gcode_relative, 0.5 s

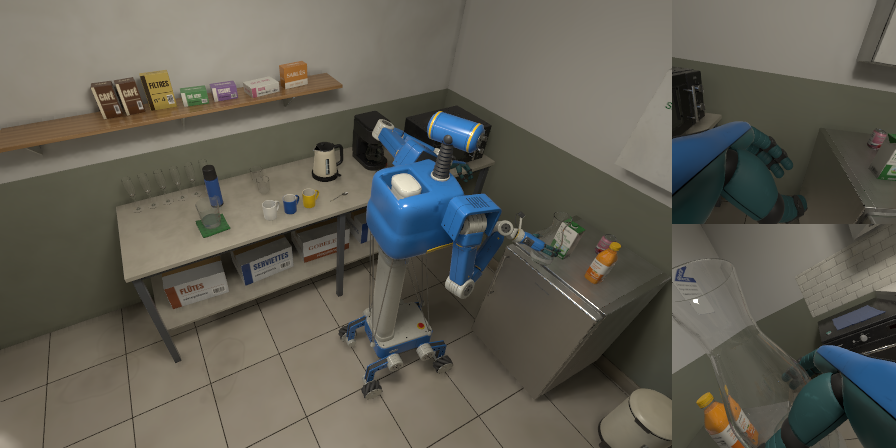R 504 -289 257, 93 -3 -36, -3 -100 1, 94, tips 15 -12 123, 20 97 126, 3 97 126. L 457 270 259, 32 -70 -64, -91 -42 1, 34, tips 15 -23 124, 22 -71 125, 4 -71 125. Base. Camera -815 -1112 1433, 26 71 -66, 94 -33 1

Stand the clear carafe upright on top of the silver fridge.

T1 G91 G1 X-0.1 Y-0.6 Z-0.1 A0.1 B0.1 C0.0 S79.5
T1 M100 (thumb) 1.1 -0.8 0.1
T1 M100 (index) -1.1 0.0 0.0
T1 M100 (middle) -0.2 -0.9 0.2
T2 G91 G1 X0.0 Y-0.8 Z0.1
M100 (base) 37.5 -13.1 -3.4
